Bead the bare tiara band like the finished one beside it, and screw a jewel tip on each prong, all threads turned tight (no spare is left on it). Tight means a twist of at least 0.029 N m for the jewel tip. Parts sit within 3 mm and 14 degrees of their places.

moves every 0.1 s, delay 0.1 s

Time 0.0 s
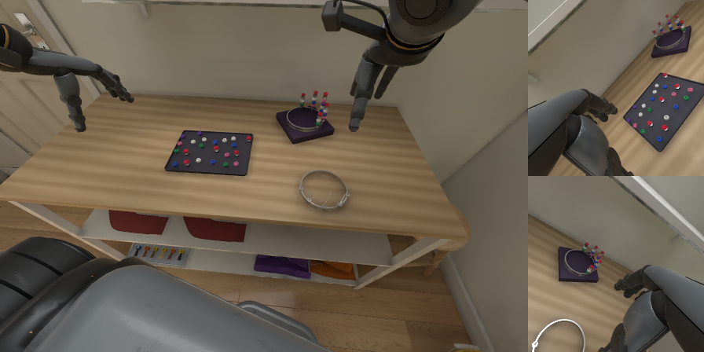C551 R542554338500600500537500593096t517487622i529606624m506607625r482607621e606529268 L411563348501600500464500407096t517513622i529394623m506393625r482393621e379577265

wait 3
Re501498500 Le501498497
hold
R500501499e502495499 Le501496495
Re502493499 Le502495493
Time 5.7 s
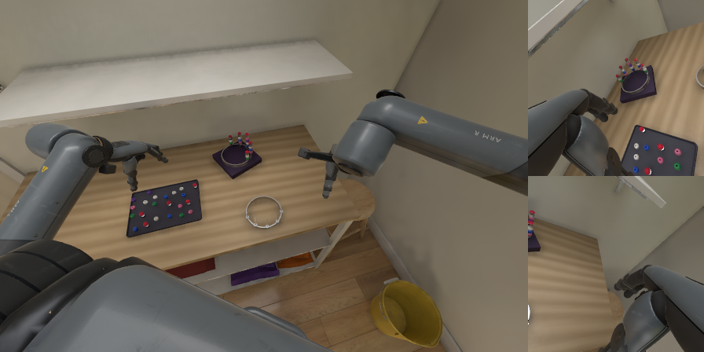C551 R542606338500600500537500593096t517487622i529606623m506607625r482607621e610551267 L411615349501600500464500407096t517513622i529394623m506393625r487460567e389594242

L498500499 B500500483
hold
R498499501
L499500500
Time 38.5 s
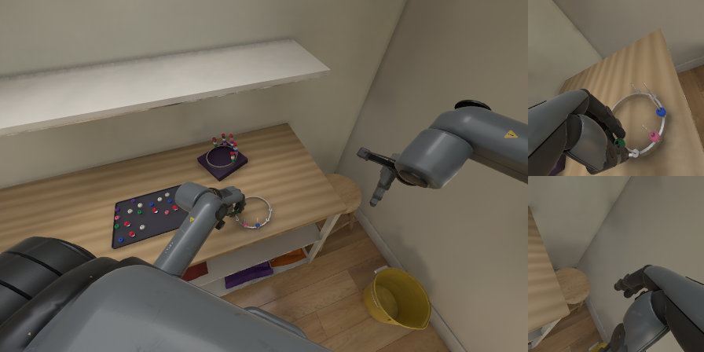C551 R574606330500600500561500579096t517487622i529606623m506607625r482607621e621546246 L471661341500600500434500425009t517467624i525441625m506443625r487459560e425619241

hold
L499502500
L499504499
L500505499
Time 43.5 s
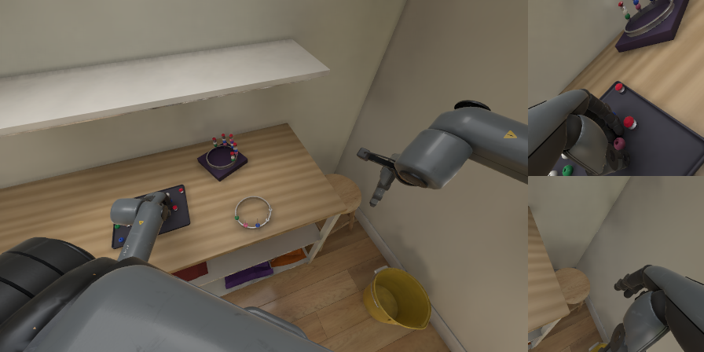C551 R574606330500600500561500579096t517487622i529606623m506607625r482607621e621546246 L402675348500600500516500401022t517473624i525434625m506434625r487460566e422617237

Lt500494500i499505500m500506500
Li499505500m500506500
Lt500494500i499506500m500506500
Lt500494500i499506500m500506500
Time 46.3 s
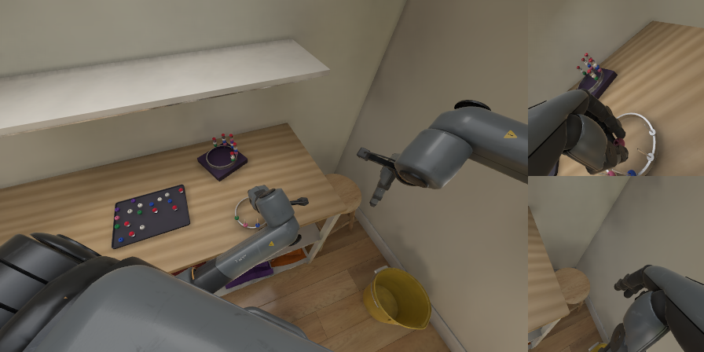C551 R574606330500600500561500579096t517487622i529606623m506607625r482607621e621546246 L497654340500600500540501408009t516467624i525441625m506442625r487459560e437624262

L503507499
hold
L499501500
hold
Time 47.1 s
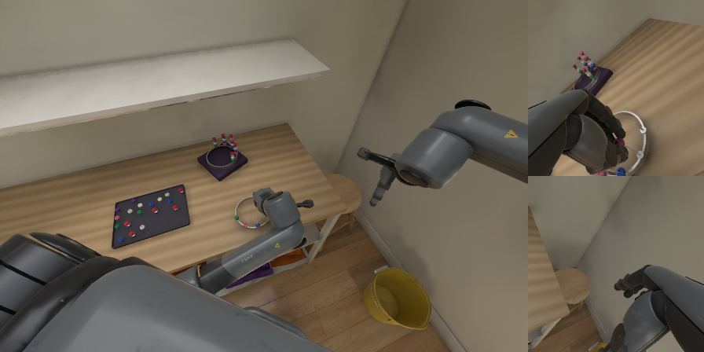C551 R574606330500600500561500579096t517487622i529606623m506607625r482607621e621546246 L499657340498600499541500409009t516467624i525441625m506442625r487459560e439624264

L501504500498500503500e500499510
L501506500e500499506
L500507500e500499502
L500510500
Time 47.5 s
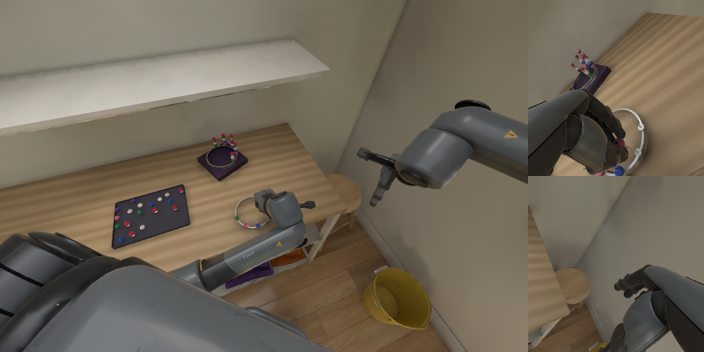C551 R574606330500600500561500579096t517487622i529606623m506607625r482607621e621546246 L500660340495600497541499409009t516467624i525441625m506442625r487459560e439624268

L500514500
L500519500
L500521500
L500518499
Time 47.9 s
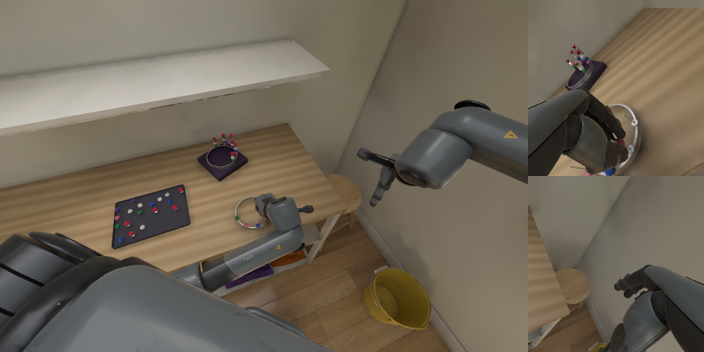C551 R574606330500600500561500579096t517487622i529606623m506607625r482607621e621546246 L500667340495600497541499409009t516467624i525441625m506442625r487459560e438624267

L500513499
L500507500
hold
hold
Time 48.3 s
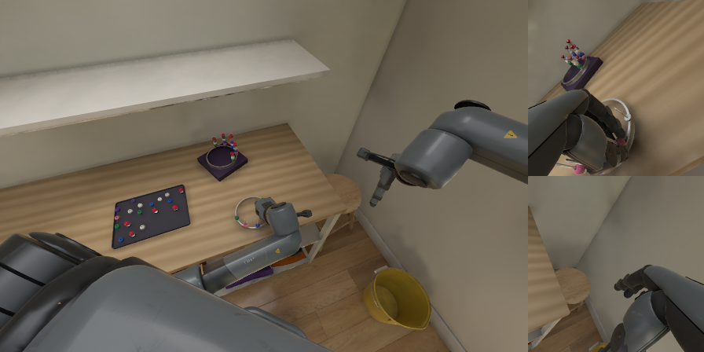C551 R574606330500600500561500579096t517487622i529606623m506607625r482607621e621546246 L499672340495600497541499409009t516466624i525441625m506442625r487459560e438624266

L500499500t500496499i500503499m500503499
Lt500499500i500501500m500501500
L500500499t500501500i500499500m500499500
Lt500501500i500498500m500498500
L500494500t500502500i500498500m500498500
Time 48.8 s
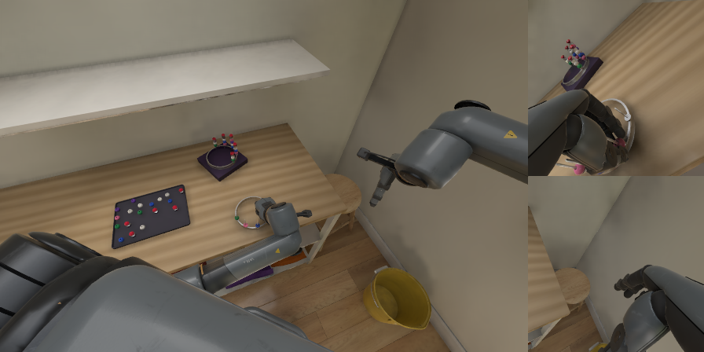C551 R574606330500600500561500579096t517487622i529606623m506607625r482607621e621546246 L499672340495600497541499409011t516468624i525440625m506441625r487459560e438624266

L500485500t500502500i500497500m500497500
L500473500t500505500i501495500m500493500r500500501
L498465501t501504500r500501504e500499506
L491464501500502501500r500501505
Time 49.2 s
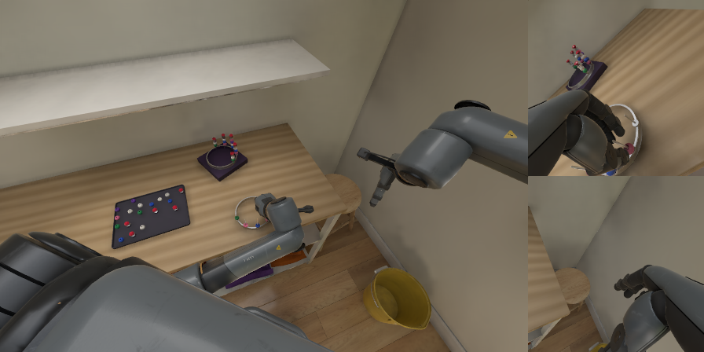C551 R574606330500600500561500579096t517487622i529606623m506607625r482607621e621546246 L500663340496600497541499409019t516471624i525436625m506436625r487459560e438624266

L480469501500505501500r500501505
L461484502499509500500r500500503
L446499504499514499500
L439507504500516499500r500500501e436478477
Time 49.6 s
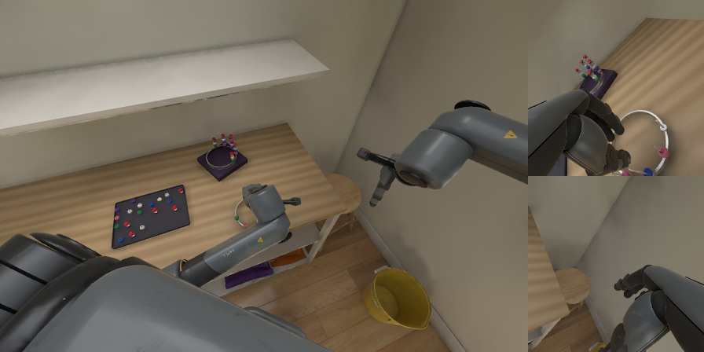C551 R574607330500600500561500579096t517487622i529606623m506607625r482607621e620546246 L487653341495600497531498405023t517473624i525434625m506433625r487460566e429622266

L437508503500516499500r500500501e436470476
L437507503500516499500
L438507503500516499500
L439507503500516499500
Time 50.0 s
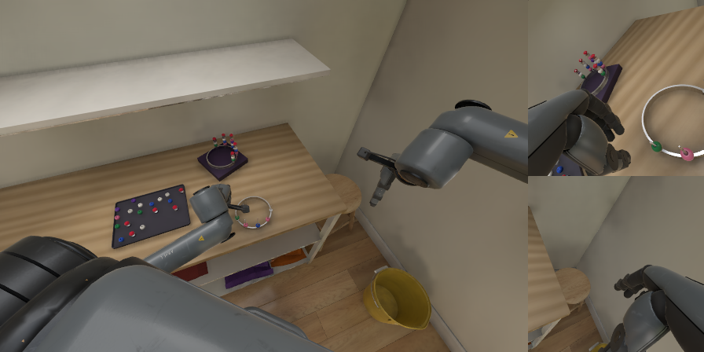C551 R574606330500600500561500579096t517487622i529606623m506607625r482607621e621546246 L460655342496600498505498400023t517473624i525434625m506433625r487460567e403609255

L438507503500515500500
L437508503500515500500
L437509503500516499500e469445497
L437508503500516499500e472440507
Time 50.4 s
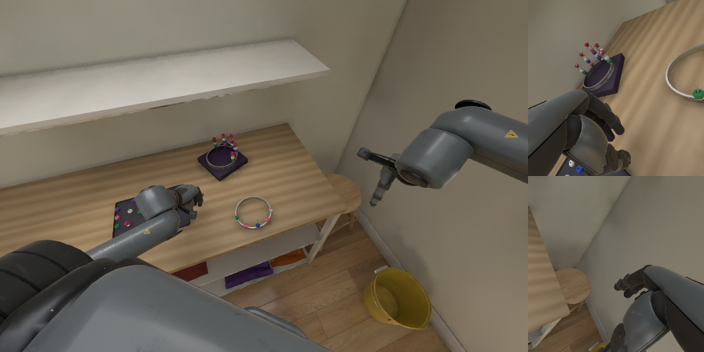C551 R574606330500600500561500579096t517487622i529606623m506607625r482607621e621546246 L432658344497600499481498402023t517473624i525434625m506433625r487460567e385588247

L437507503500516499500
L439507503500515499500
L441507503500514498500
L447506503500513498500
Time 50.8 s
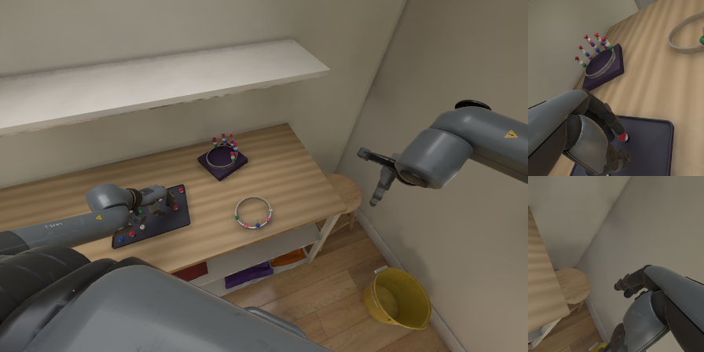C551 R574606330500600500561499579096t517487622i529606623m506607625r482607621e621546246 L405661345498600499458499409023t517473624i525434625m506433625r487460567e375561255

L454504503500512499500e511463553
L456503504500511500500e509488533
L456505502500512500500e503511516
L459508500499512499500
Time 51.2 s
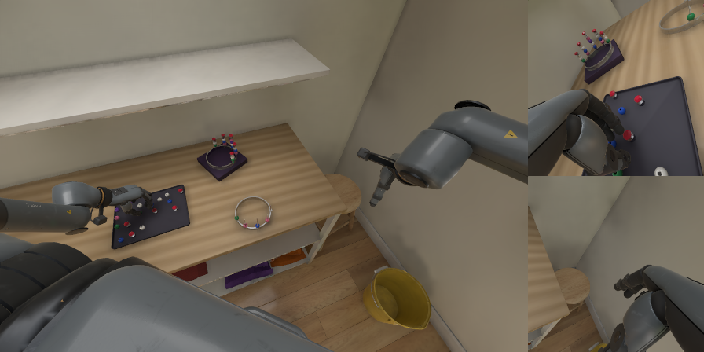C551 R574607330500600500561500579096t517487622i529606623m506607625r482607621e621546245 L384663347499600501442500419023t517473624i525434625m506433625r487460567e377544276

L474513498498507499500
L489514499499503500500
L497509499
hold
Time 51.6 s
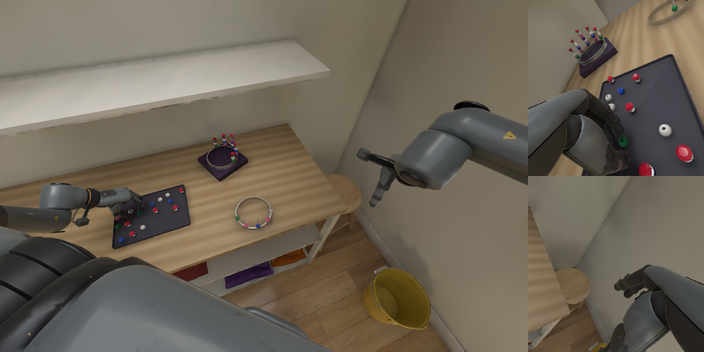C551 R575607330500600500561499579096t517487622i529606623m506607625r482607621e621546246 L374668347500600500434500425023t517473624i525434625m506433625r487460567e378554278

hold
hold
L500500500
Le498506491
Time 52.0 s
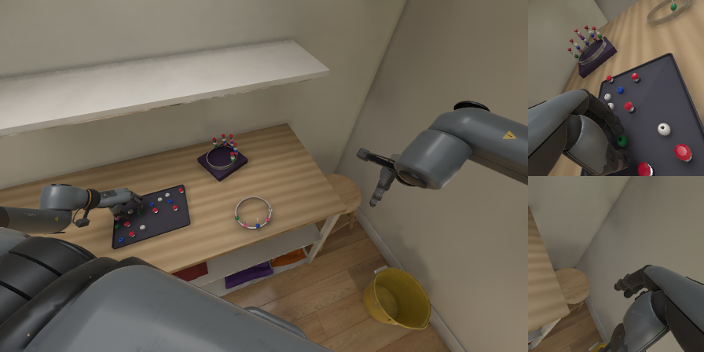C551 R574607330500600500561500579096t517487622i529606623m506607625r482607621e621546246 L374669347499600500434499425023t517473624i525434625m506433625r487460567e378555278

Le496513486
L500500499e497514483
Le498516482
Le499518482
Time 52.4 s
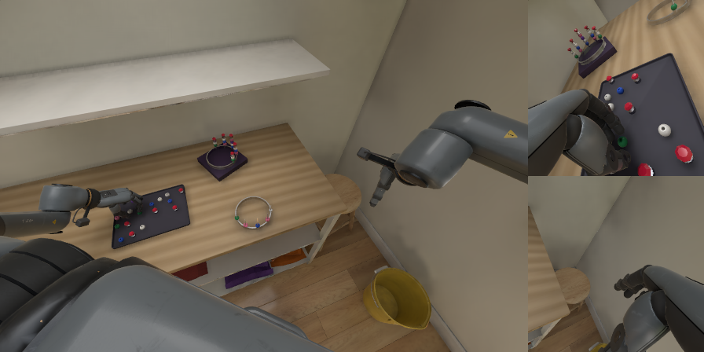C551 R574606330500600500561500579096t517487622i529606623m506607625r482607621e621546246 L374668347499600500434499425023t517473624i525434625m506433625r487460567e376559273

L500501500e500520484
Le501521486
L500500501e503522485
Le505524485
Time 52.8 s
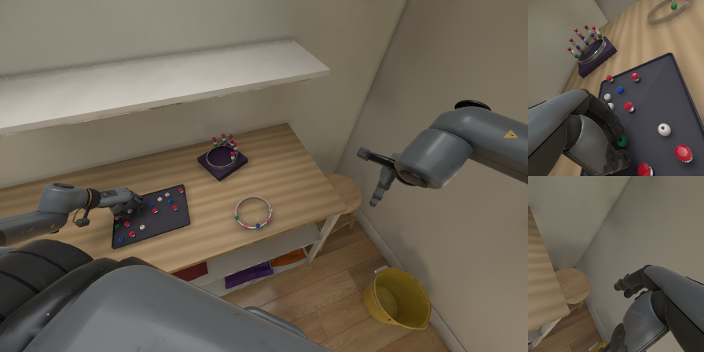C551 R574606330500600500561500579096t517487622i529606623m506607625r482607621e621546246 L374668347500600500434500425023t517473624i525434625m506433625r487460567e376567265

L501500500e506524487
Le507524489
Le509525490
L501500501e511526491
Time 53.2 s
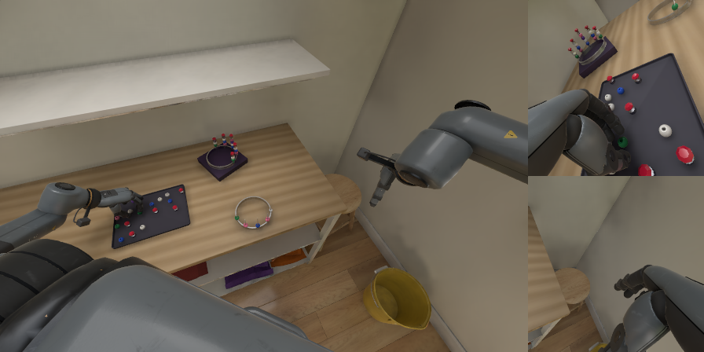C551 R574606330500600500561500579096t517487622i529606623m506607625r482607621e621546246 L374668347500600500434500424023t517473624i525434625m506433625r487460567e379577260

Le513527493
L500500501e515527495
Le516527497
Le518527499
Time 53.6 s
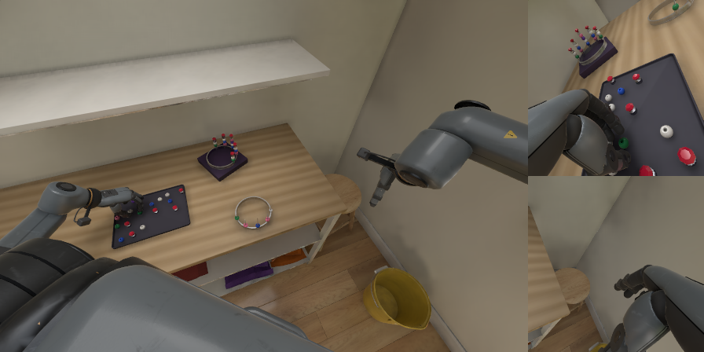C551 R574606330500600500561500579096t517487622i529606623m506607625r482607621e621546246 L374668347500600500435500424023t517473624i525434625m506433625r487460567e385589256

L500500501e520526501
Le521525504
Le521523506
hold
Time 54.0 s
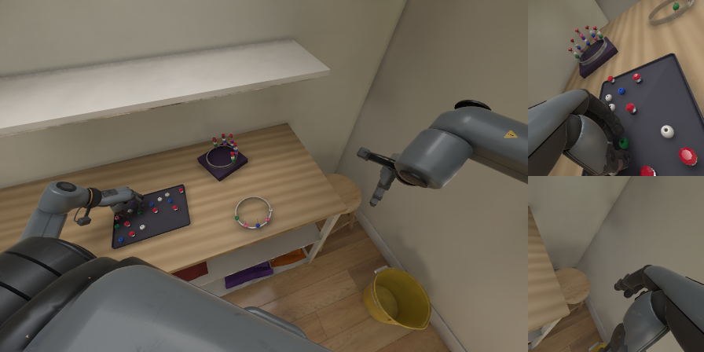C551 R574606330500600500561500579096t517487622i529606623m506607625r482607621e621546246 L374668347500600500435500424023t517473624i525434625m506433625r487460567e393601256

hold
hold
hold
L502502503
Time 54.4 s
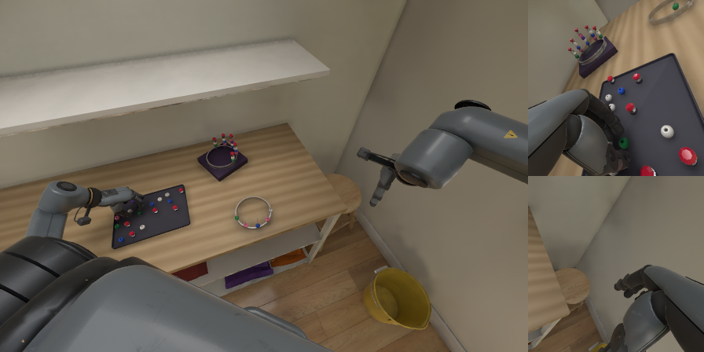C551 R574606330500600500561500579096t517487622i529606623m506607625r482607621e621546246 L374668347500600500434500424023t517473624i525434625m506433625r487460567e396604257

L504505505
L504509505
L503513504
L502512503
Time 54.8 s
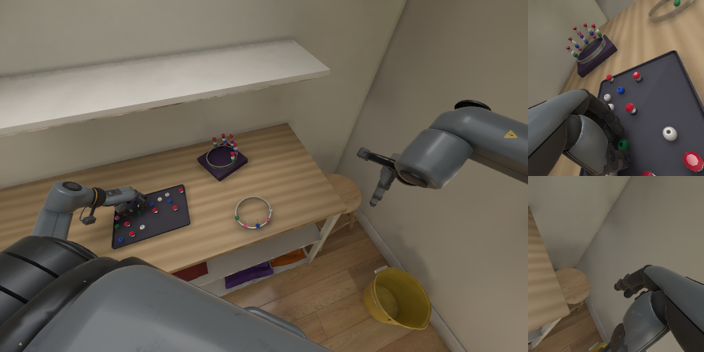C551 R574606330500600500561500579096t517487622i529606623m506607625r482607621e621546246 L375671349500600500434500424023t517473624i525434625m506433625r487460567e397605259

L501508501e505504504
L500504499
Lt500499500
Li500499500m500500499
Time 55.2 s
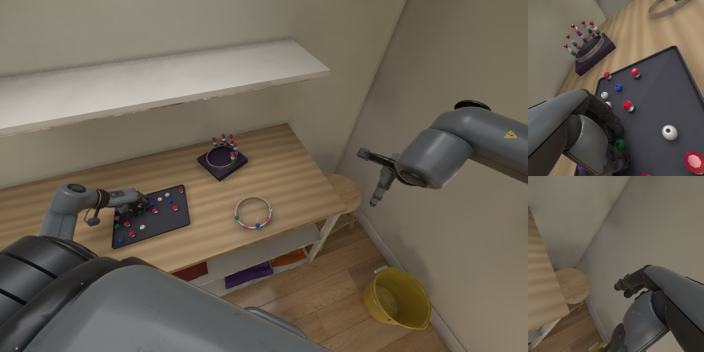C551 R574606330500600500561500579096t517487622i529606623m506607625r482607621e621546246 L375674350500600500435500424023t517473624i525434625m506434625r487460567e398606261

hold
Lt500496500i500503500m500503500
Lt500494500i500505500m500504501
hold
Lt500494500i499506500m500505500
Lt500493500i500505500m500506500
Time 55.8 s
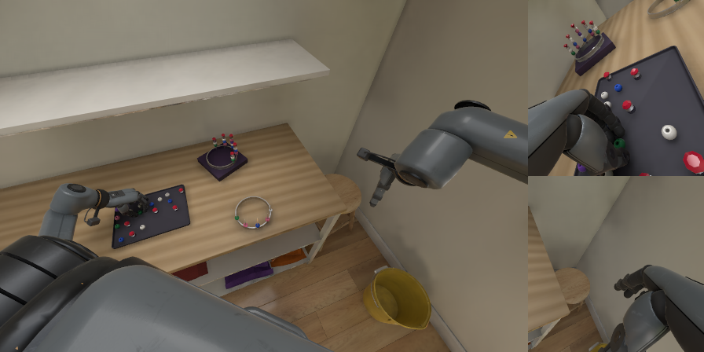C551 R574606330500600500561500579096t517487622i529606623m506607625r482607621e621546246 L375674350500600500435500424016t517470624i525438625m506437625r487460567e398606261

Lt500493499i500505500m500506500
Lt500496499i500501500m500506500
Lt500493498i500502499m500502499
Lt501490497i500504498m500502498r500500498
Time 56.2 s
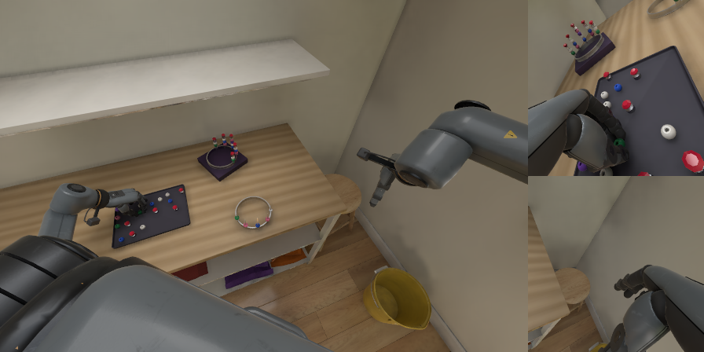C551 R574606330500600500561500579096t517487622i529606623m506607625r482607621e621546246 L375674350500600500435500424010t517468625i525441625m506442625r487460567e398606261

L500503500r500500497
L500502500
L500495501m500503499r500500497
L503487501
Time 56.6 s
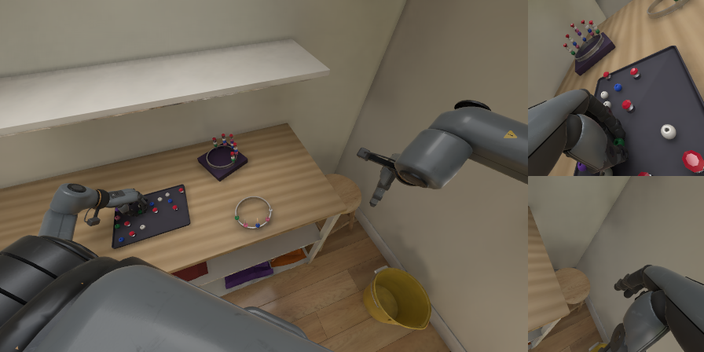C551 R574606330500600500561500579096t517487622i529606623m506607625r482607621e621546246 L375674350500600500435500424009t516466624i525441625m506442625r487460564e398606261

L514478501t501492498r500500497
L529474499
L547482499
L561493500r500499499e513511481
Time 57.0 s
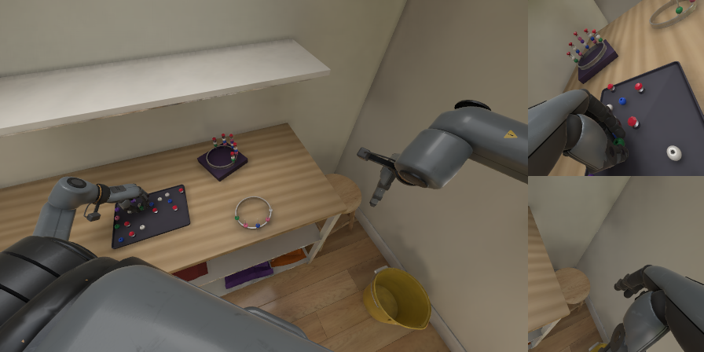C551 R574606330500600500561500579096t517487622i529606623m506607625r482607621e621546246 L382665350500600500434500425008t516466624i525441625m506442625r487460561e398605255

L567497501e516512485
L567498501e515510488
L566497501e514509492
L567497501501500500500e514510496
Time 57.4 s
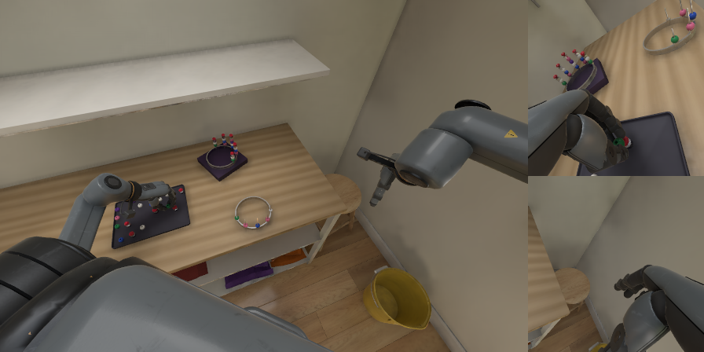C551 R574606330500600500561500579096t517487622i529606623m506607625r482607621e621546246 L410663350499600499434499425008t516466624i525441625m506442625r487459560e404610248

L567497501e515510499
L567497501
L567497501500500499500
L566497500
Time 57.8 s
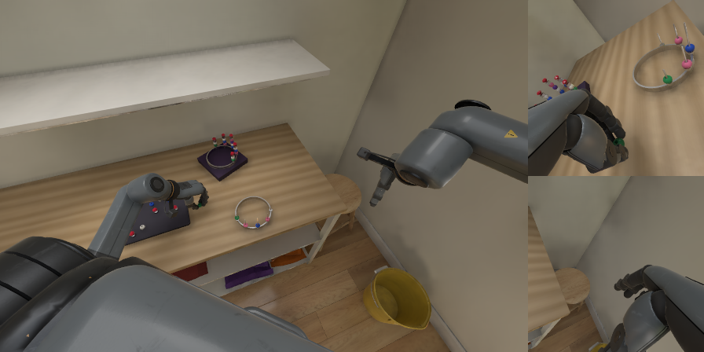C551 R574606330500600500561500579096t517487622i529606623m506607625r482607621e621546246 L440663350499600500434499424008t516466624i525441625m506442625r487459560e410614248

L566497500
L567497500
L567497501
L566497501501500500500
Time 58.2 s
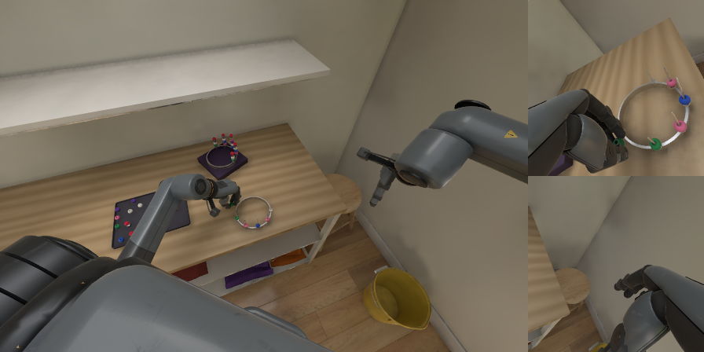C551 R574606330500600500561500579096t517487622i529606623m506607625r482607621e621546246 L470662350500600499434499424008t516466624i525441625m506442625r487459560e420619253

L560496501
L552497500e516503521
L537498499e506500519
L521500500e506501510
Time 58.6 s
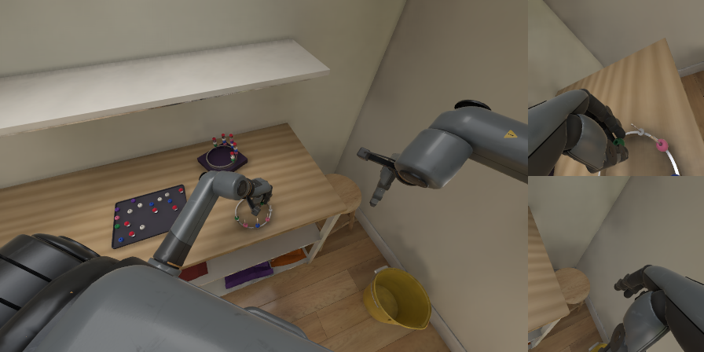C551 R574606330500600500561500579096t517487622i529606623m506607625r482607621e621546246 L496661351499600500435499424008t516466624i525441625m506442625r487459560e431623261

L510500500
hold
hold
hold
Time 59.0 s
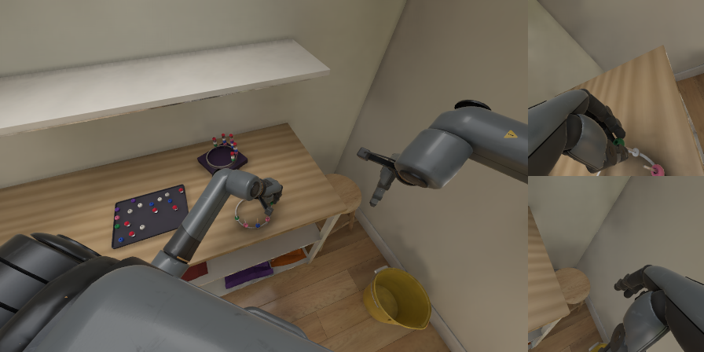C551 R574606330500600500561500579096t517487622i529606623m506607625r482607621e621546246 L503661351499600500434499424008t516466624i525441625m506442625r487459560e433623264

L500501499
L500502499
L500502498
L500502498t502492498m500504498r500499499
L501503499
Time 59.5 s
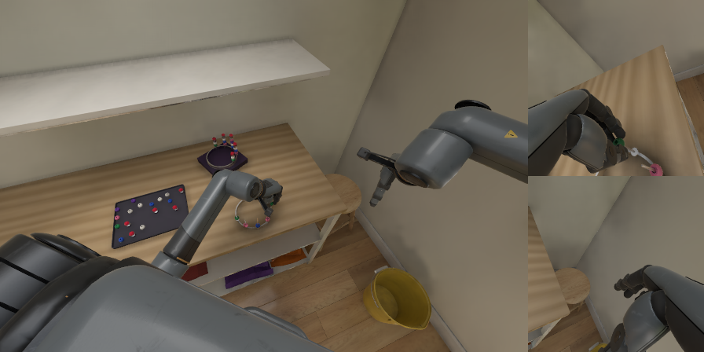C551 R574606330500600500561500579096t517487622i529606623m506607625r482607621e621546246 L503661350500600500434500424008t516466624i525441625m506442625r487459560e433623263

L500505500
L500507500
L500509500
L500513500
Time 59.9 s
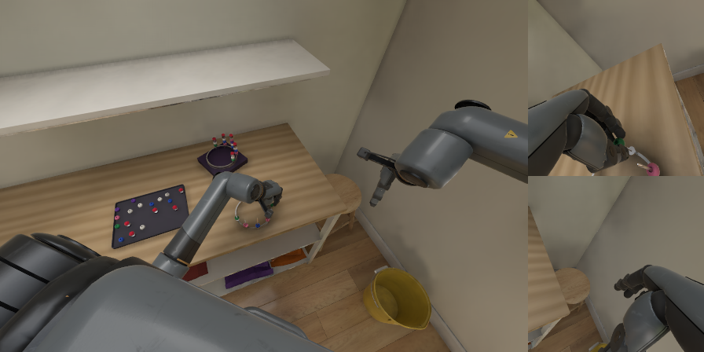C551 R574606330500600500561500579096t517487622i529606623m506607625r482607621e621546246 L503664350500600500434500424008t517466624i525441625m506442624r487458559e434623263

L500516500
L500514500
L500510500
hold
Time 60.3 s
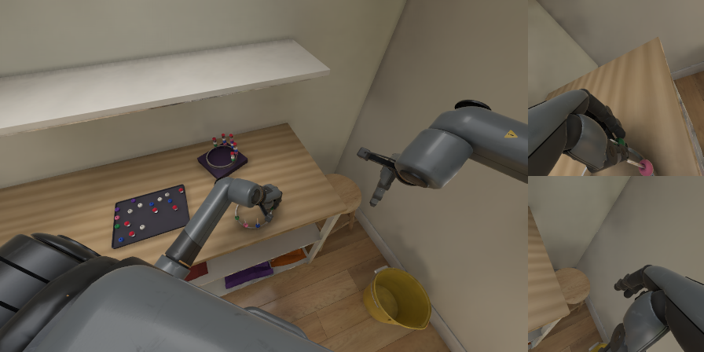C551 R574606330500600500561500579096t517487622i529606623m506607625r482607621e621546246 L503670350500600500434499424008t517466624i525441625m506442624r487458559e434623262

hold
hold
Lt500494499i500503499m500503499
Lt500498500i500501500m500501500
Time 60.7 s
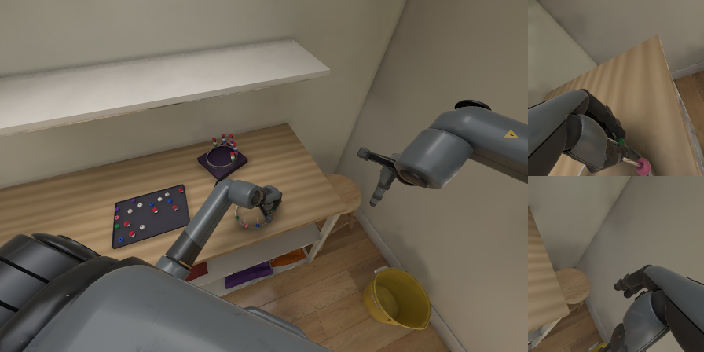C551 R574606330500600500561500579096t517487622i529606623m506607625r482607621e621546246 L503671350500600500435500424008t517466624i525441625m506442624r487458559e434623262

Lt500501500i500499500m500499500
Lm500499500
L500494500t500502500i500498500m500498500
L499485500t500502500i500497500m500497500
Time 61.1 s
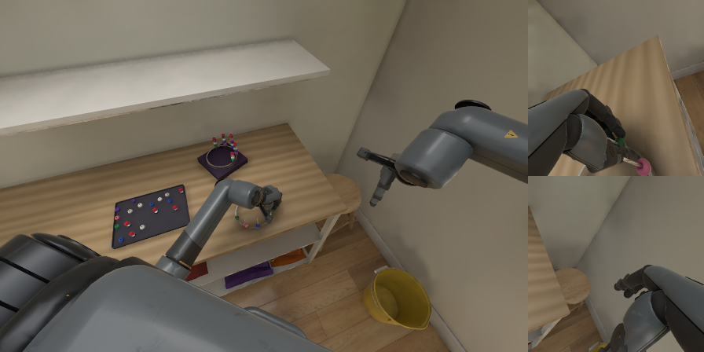C551 R574606330500600500561500579096t517487622i529606623m506607625r482607621e621546246 L503671350500600500435500424011t517468624i525440625m506441625r487458559e434623262

L496473500t500506500i501494500m500494500r500500501
L490468501500498500500t500505499m500494500r500501504
L470480504500494500500t500503499r500501505e485497495
L450496506500490500500i500499500r500501505e478495486
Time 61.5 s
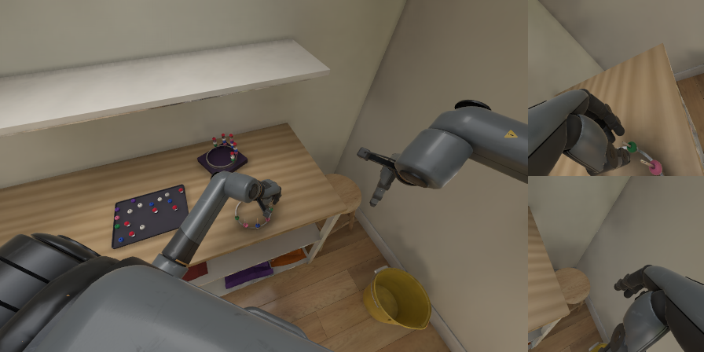C551 R574606330500600500561500579096t517487622i529606623m506607625r482607621e621546246 L501660350500600500435500424021t517472624i525435625m506436625r487458560e433623262

L439504507500488500500r500501504e477494481
L436506508500487500500e479493481
L436506508500487500500
L436506507499488500500
